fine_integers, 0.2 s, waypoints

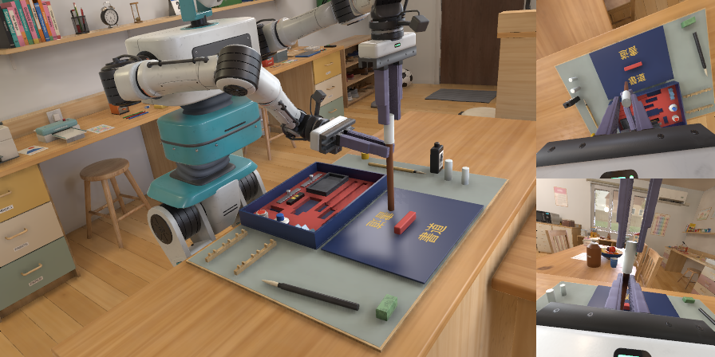R 546 66 168, 99 0 -15, 0 -100 0, 14. L 555 68 247, 0 0 -100, -19 -98 0, 27. Base. Camera 1000 -792 554, -64 66 -41, 75 65 -14
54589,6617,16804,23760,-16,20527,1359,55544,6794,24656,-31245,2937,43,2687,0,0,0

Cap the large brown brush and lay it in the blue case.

54611,6604,16609,23795,-7,20475,0,55550,6693,25156,-31238,2947,35,2687,3,-7,-3
